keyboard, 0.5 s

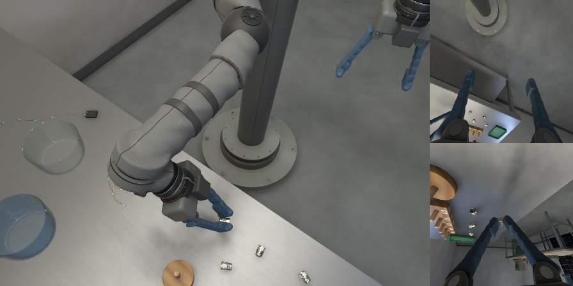R 21 630 217, 55 83 -9, 7 6 100, 14. L 346 488 488, 0 100 0, 96 0 -28, 124. Camera 692, 0 84 54, 100 0 0

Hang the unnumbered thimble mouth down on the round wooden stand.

R> a18 r27 s23 k4 q6 j20 x1
